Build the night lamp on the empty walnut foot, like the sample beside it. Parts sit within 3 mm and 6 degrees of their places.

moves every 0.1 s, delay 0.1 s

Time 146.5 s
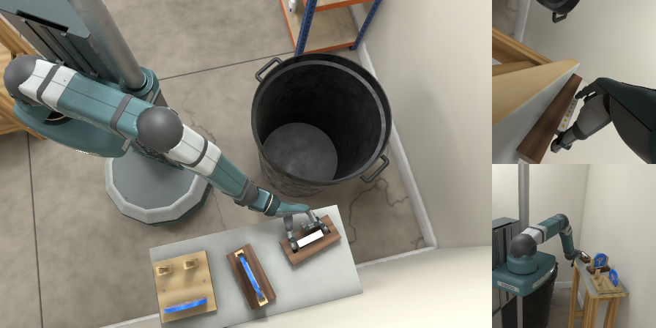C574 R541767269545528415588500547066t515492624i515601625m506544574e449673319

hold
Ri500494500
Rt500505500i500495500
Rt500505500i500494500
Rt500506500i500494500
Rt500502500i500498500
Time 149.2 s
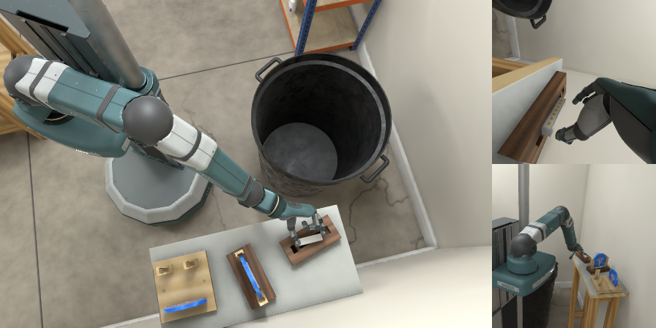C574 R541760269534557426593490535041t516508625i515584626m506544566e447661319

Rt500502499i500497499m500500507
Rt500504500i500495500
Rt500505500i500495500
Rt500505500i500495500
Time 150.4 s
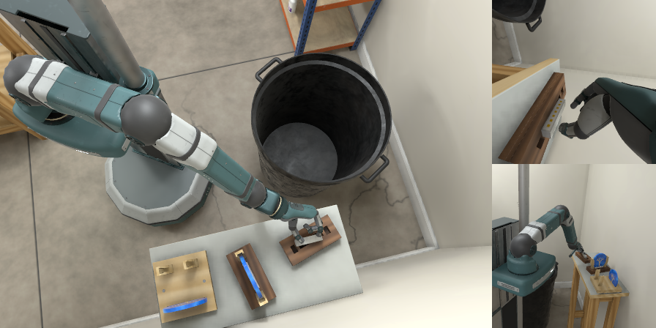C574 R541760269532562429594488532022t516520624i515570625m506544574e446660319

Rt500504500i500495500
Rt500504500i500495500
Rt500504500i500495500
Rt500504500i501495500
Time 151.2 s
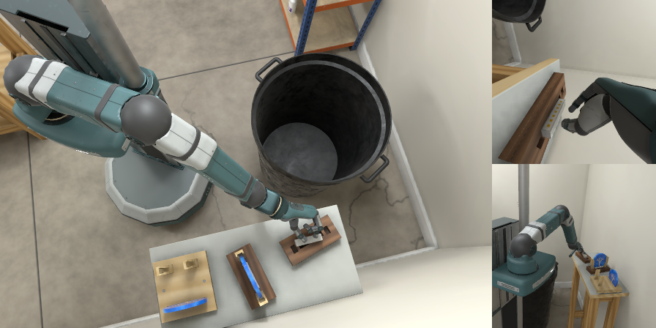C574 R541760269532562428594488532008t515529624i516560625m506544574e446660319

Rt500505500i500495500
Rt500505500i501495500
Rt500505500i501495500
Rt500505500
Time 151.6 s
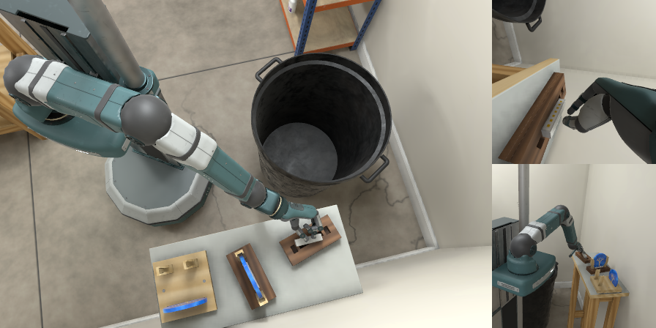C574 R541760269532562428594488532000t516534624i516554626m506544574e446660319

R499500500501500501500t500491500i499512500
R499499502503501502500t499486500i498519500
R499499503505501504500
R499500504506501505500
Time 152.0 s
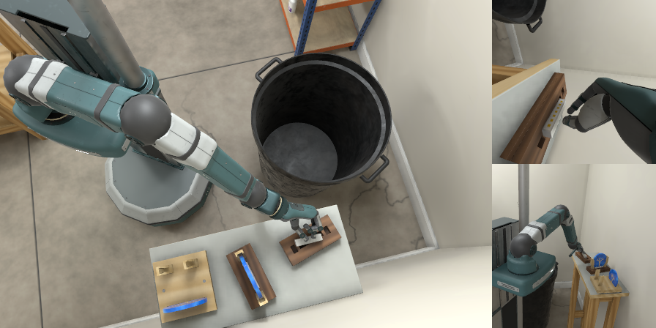C574 R541760269531564430594489531006t515531625i516560626m506544574e446659319

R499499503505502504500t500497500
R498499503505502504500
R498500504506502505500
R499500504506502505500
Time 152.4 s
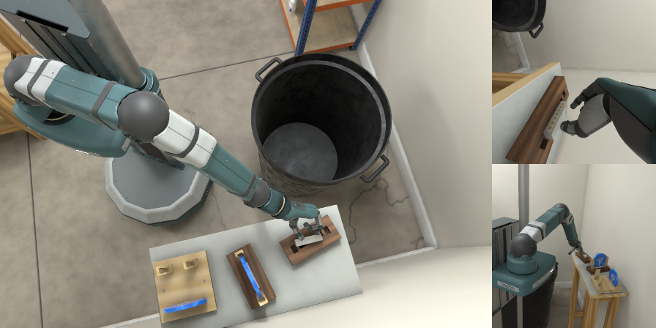C574 R540760271525571434596493528019t515523624i515570626m506544574e446657319

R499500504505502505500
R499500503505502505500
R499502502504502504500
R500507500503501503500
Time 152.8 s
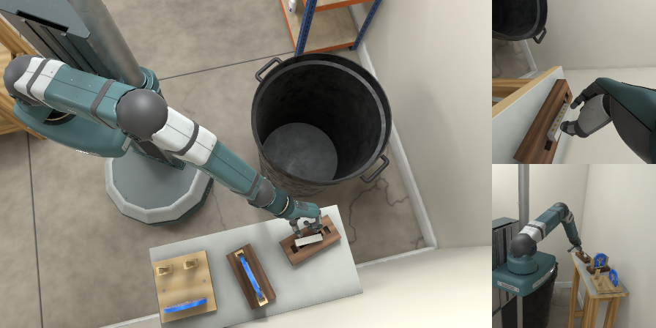C574 R539761273517579441597498525019t515523625i515571626m506544574e446656320

R501511499
R501511498
R501507497
R500504497500500500500
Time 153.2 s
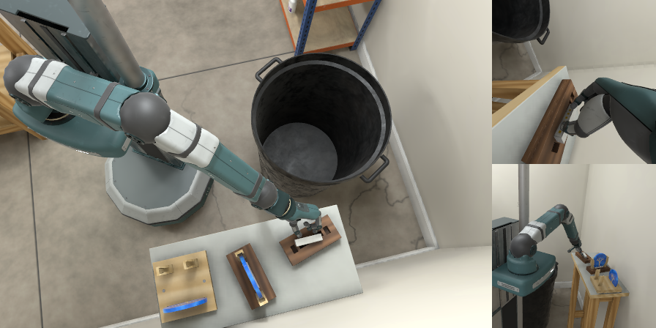C574 R540765273515580442597500524019t515523625i515571626m506544574e446659319

R500500497
R501497497
R501496497500500500500
R501496497
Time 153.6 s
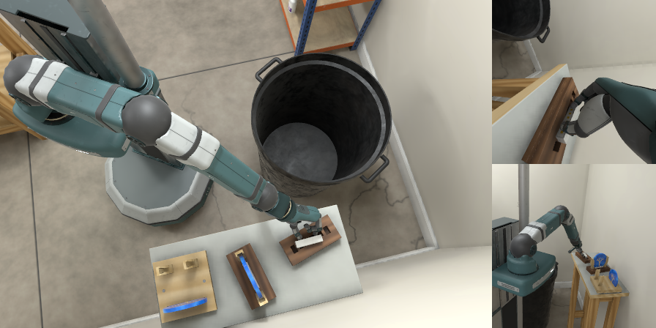C574 R540765271514580442597500524019t515523625i515571626m506544574e447660319

R500497497
R500497497500500500500
R501497497
R501497496
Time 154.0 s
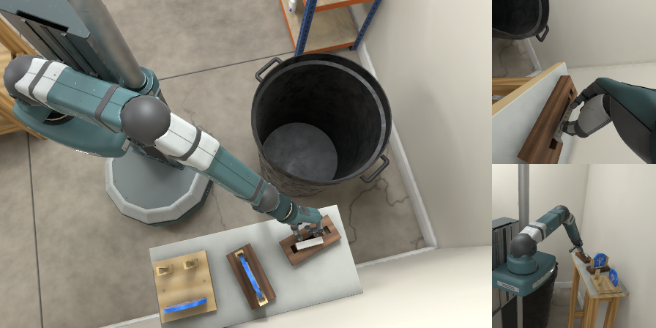C574 R540764270514580442597500524019t515523625i515571626m506544574e446660318

R500498496500500500500
R501498496
R501498496
R500498496500500500500
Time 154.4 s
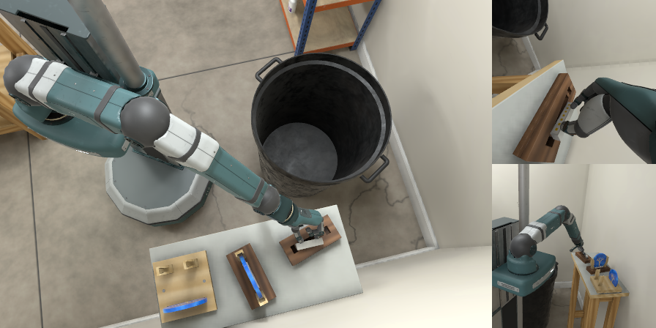C574 R541763268514580441597500523019t515523625i515571626m506544574e446661318

R500498496
R501498496
R501499496500500500500
R501498496
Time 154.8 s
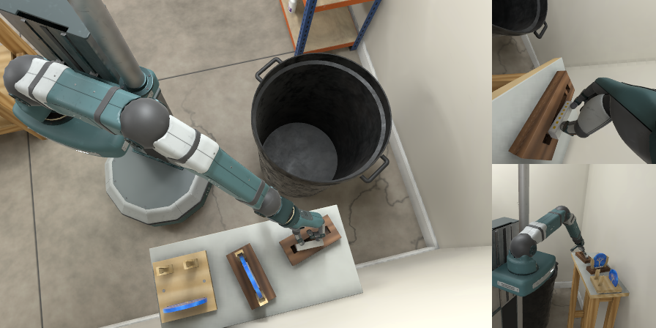C574 R541762267513580441597501523019t515523625i515571626m506544574e446661317

R500496497
R500492498
R500491499500500500500
hold
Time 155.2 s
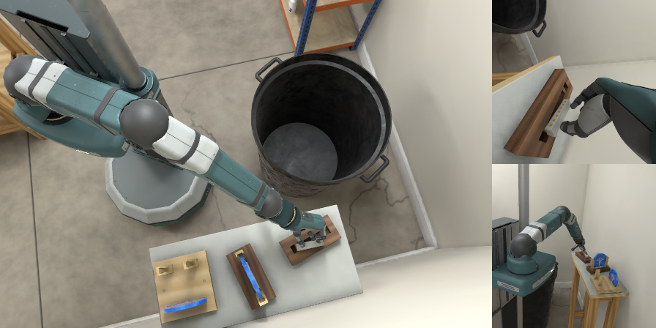C574 R541761265513580441597501523019t515523625i515571626m506544574e446660317

R499499500
hold
hold
R502501491500501499500
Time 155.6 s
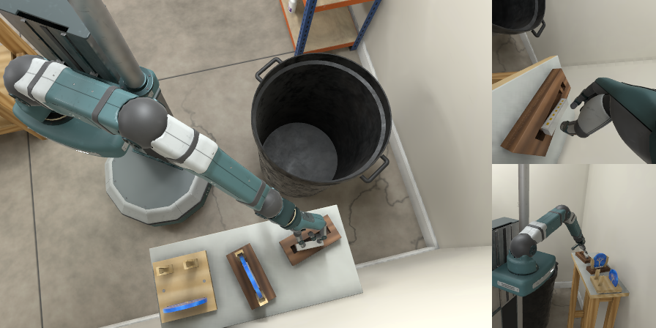C574 R541759265513580441597501522019t515523625i515571626m506544574e445659317

R504503483500503499500
R504508482501503499500
R502510488
R500509497
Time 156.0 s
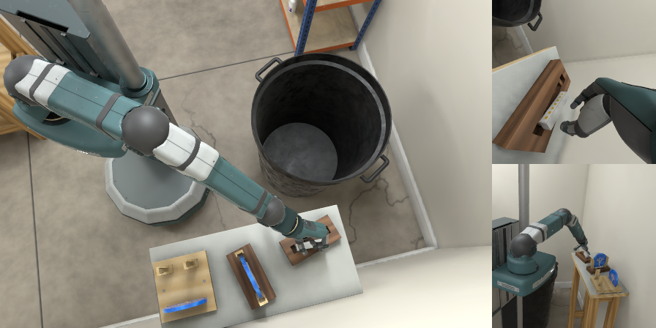C574 R543762259512580441598500519019t515523625i515571626m506544574e446664315

R498506505
R498503509499498500500
R497501510499498500500
R497500511499498500500
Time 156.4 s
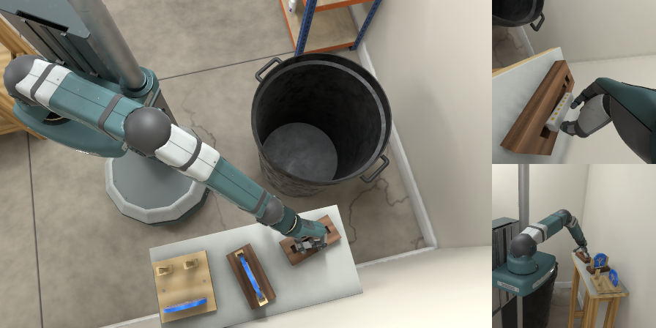C574 R542764261512579440598500520019t515523625i515571626m506544574e446666315

R497500511499498500500
R498500509498498499500
R499500507498498499500
R499500506498498499500
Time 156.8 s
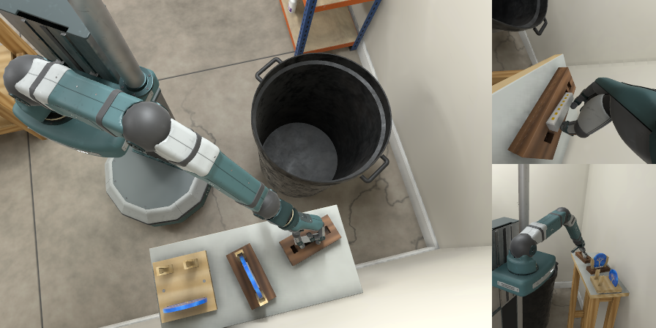C574 R541764265515578439597499523019t515523625i515571626m506544574e446663316

R498500505498498500500
R498500504498498500500
R498500504498498499500
R499500504498498499500
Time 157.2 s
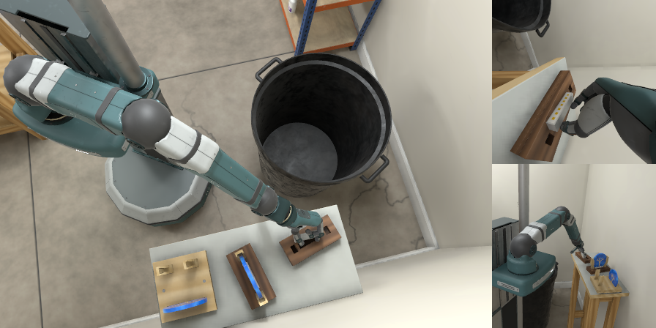C574 R541764267518576437596499526019t515523625i515571626m506544574e446661318

R499500504498498499500
R499500504498498499500
R499500505498498499500
R498500505498498500500
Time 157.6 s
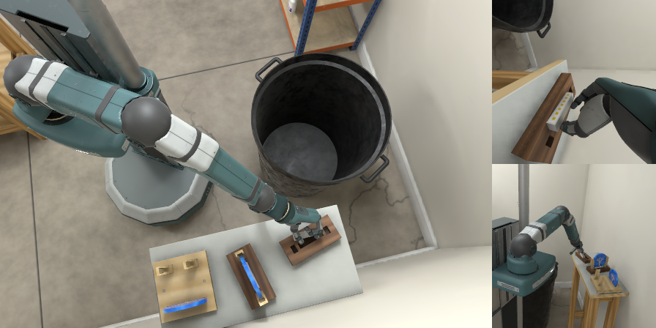C574 R540764269520573435596499529019t515523625i515571626m506544574e446661318

R498500504498498500500
R499500504498498499500
R499500504498498499500
hold
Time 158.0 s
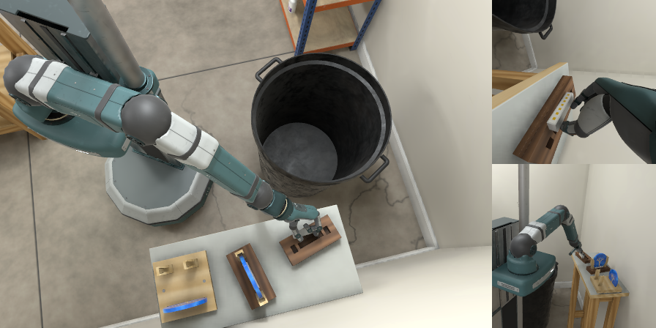C574 R540764271522571433595499531019t515523625i515571626m506544574e447660319

hold
hold
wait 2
R499500503
R498500504
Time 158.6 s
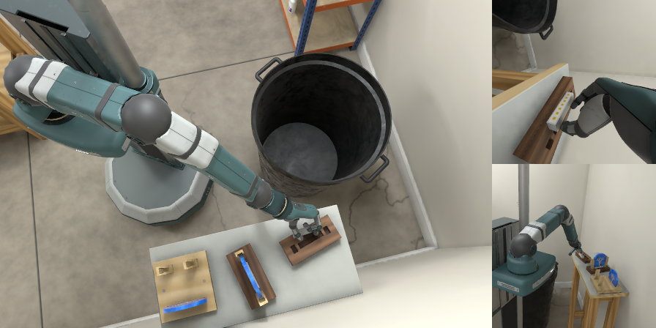C574 R540764271523571433595500532019t515523625i515571626m506544574e447660319

hold
R499498501
R499491499499500500500
R499485499498499499500
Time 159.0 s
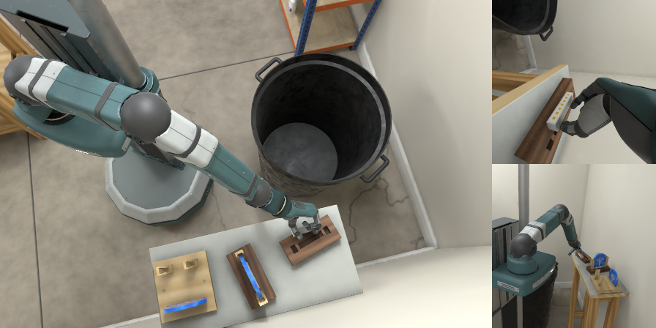C574 R539763272523571433595500532019t515523625i515571626m506544574e446659320

R494489502495497498500
R489497506492496497500
R487501508490495496500
R486502509490495495500
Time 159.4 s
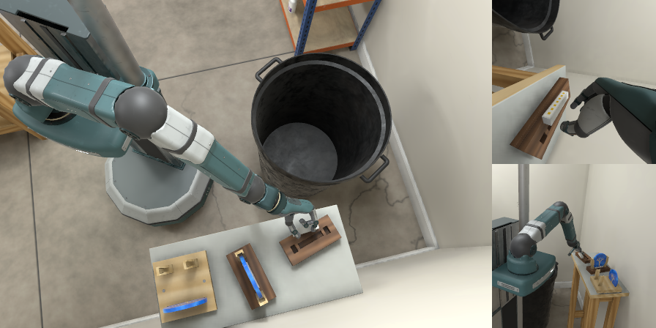C574 R537760273529564428593499537019t515523625i515571626m506544574e445655320

R486502509490495495500
R486503509490496496500
R486504509490496496500
R487505508490496496500
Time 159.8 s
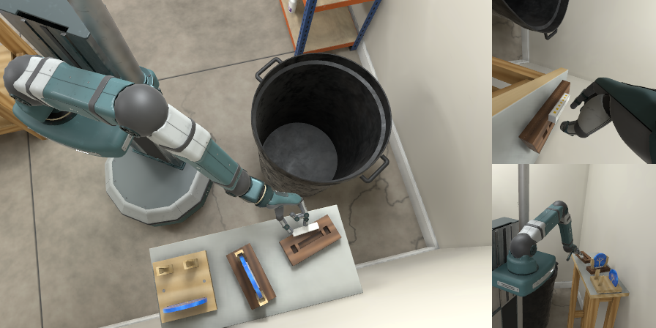C574 R531760277537550422590499543019t515523625i515571626m506544574e445654321

R490510506490497496500
R493516503491497496500
R497520500493498496500
R499521499494499496500
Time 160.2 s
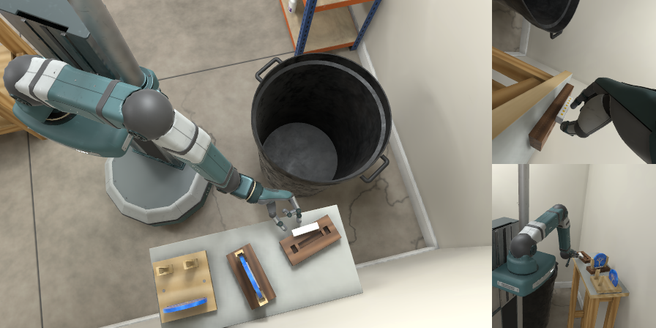C574 R528766279544536418588500547019t515523625i515571626m506544574e448662321

R500520499495499497500
R500516499496499498500
R500509500
R500504500499500499500
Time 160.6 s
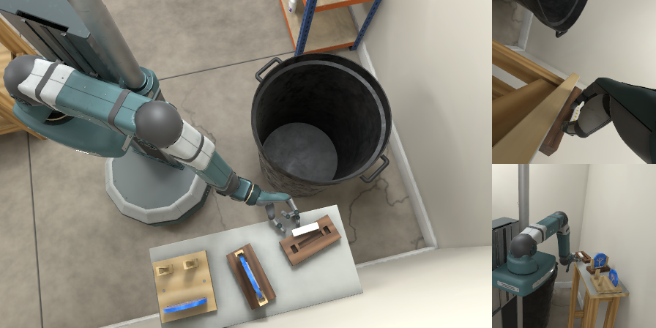C574 R528772278546529416588500548019t515523625i515571626m506544574e449670320

hold
hold
hold
R499500497500500501500
R499500493500501501500
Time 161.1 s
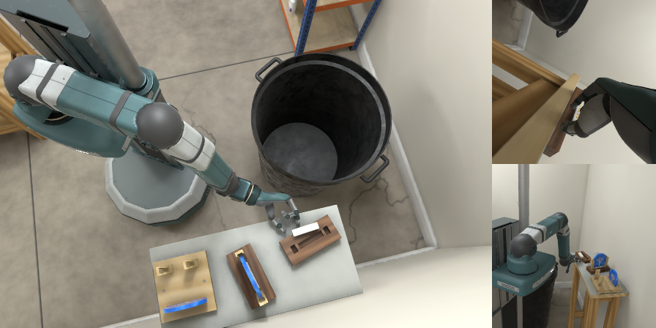C574 R528773278546529416588500548019t515523625i515571626m506544574e450671320

R500499492
R501499493500501500500
R501499496
R500499498
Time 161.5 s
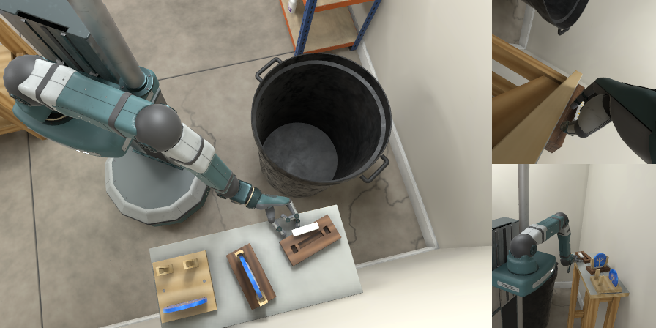C574 R528773276545529415588501547019t515523625i515571626m506544574e449671319

R500498499
R500496499
R500495500
R500495500
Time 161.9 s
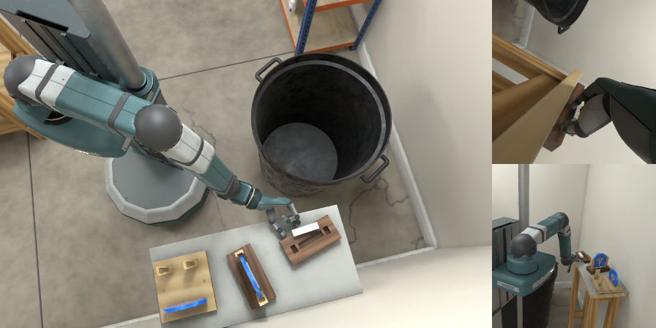C574 R528772275544529415588501547019t515523625i515571626m506544574e449671319

R500495499
R500495499
R500495498
R500495498
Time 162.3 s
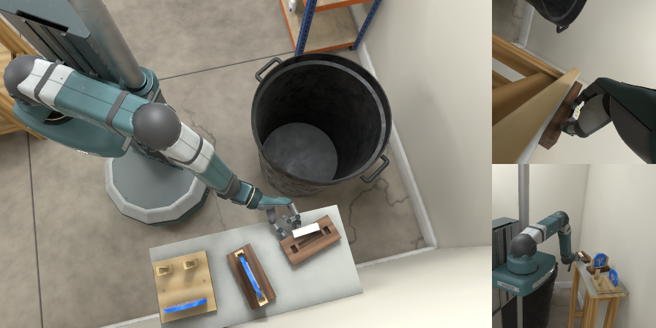C574 R528770275544529415589501547019t515523625i515570626m506544574e449669319

R500494498
R501494497500500500500
R501495497
R501495497
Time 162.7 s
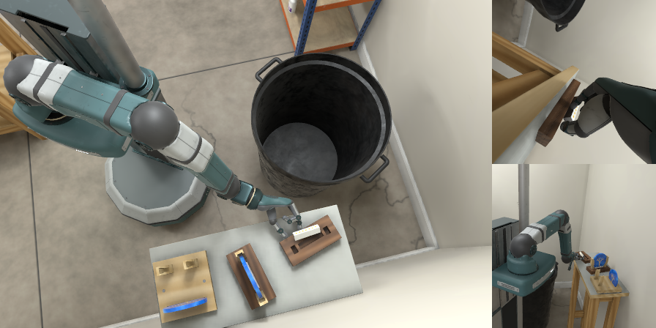C574 R529767274544529415589501546019t515523625i515570626m506544574e448667319

R501495496500501500500
R501495496
R500495498
R499494501501500500500t500499500i500501500
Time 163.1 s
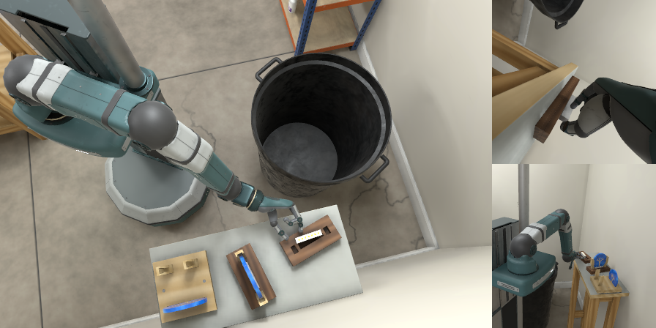C574 R529765272543529415589501546019t515523625i515570626m506544574e448666318

R498490506505500500500
R497486509510501500500
R498487505517504498500
R500491500523508495500
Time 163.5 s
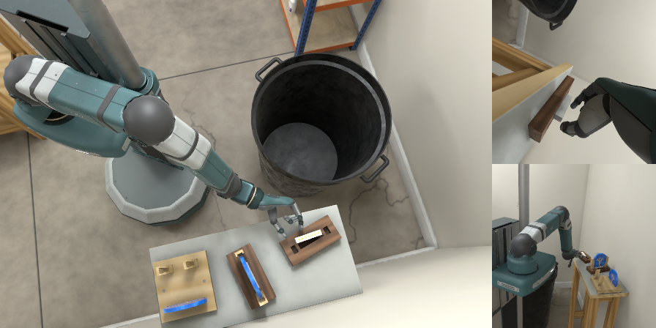C574 R528762274543535417589497545020t515522625i515571626m506544574e447660319

R502494496527510493500
R503496495529512492500
R503495496529512491500
R502495496528513491500
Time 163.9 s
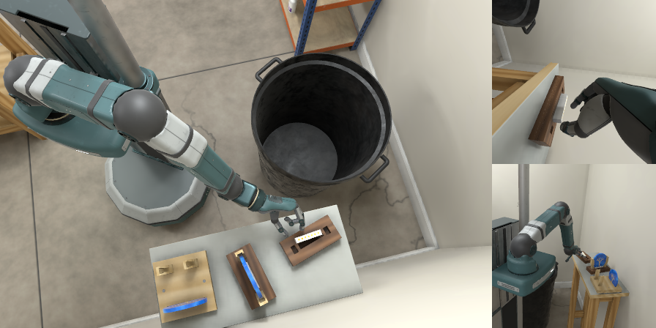C574 R529760274536561430593475526021t515522625i515571626m506544574e444654319

R503495496528513491500
R503496496528514491500
R502497496527514491500
R502497496527514490500
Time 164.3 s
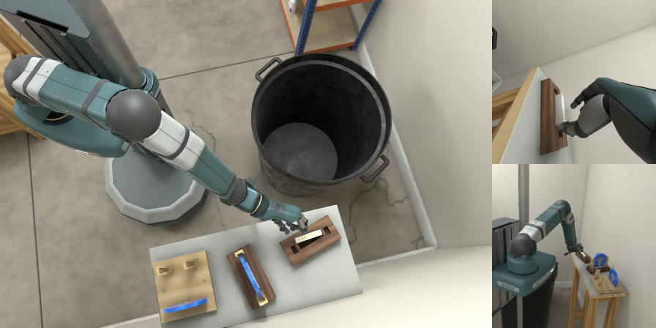C574 R530759273535581453590458493021t515522625i515571626m506544574e443652317

R503497495527515490500
R502497495527515491500
R501498495527516491500
R501498494526516490500
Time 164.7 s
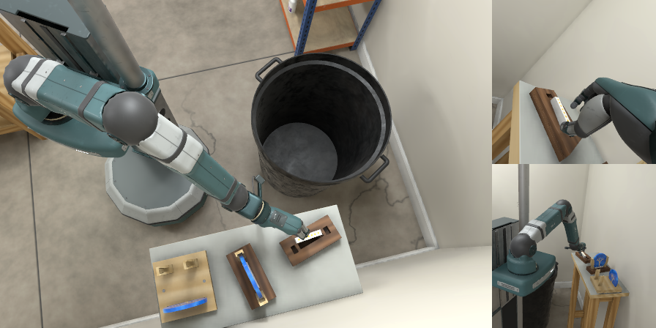C574 R531758272539590480579456457021t515522625i515571626m506544574e442651316

R501498493526517490500
R500499493526517491500
R499499492525517491500
R498499492524518490500
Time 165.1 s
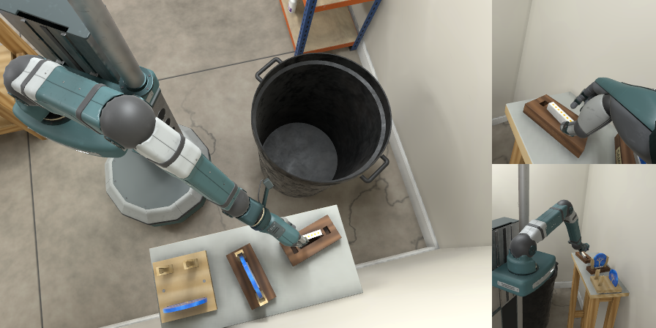C574 R532757271550586504558470424021t515522625i515571626m506544574e441651314

R498499492523517491500
R498500492520515492500
R498500494514511494500
R498500496509507496500
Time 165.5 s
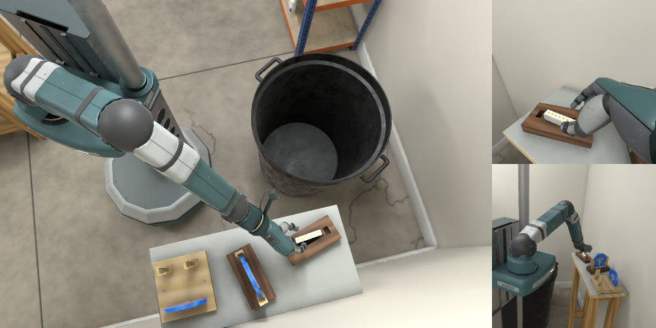C574 R532757268564575517534492406021t515522625i515571626m506544574e440652312

R499499497505504498500
hold
hold
R499500500500500500500
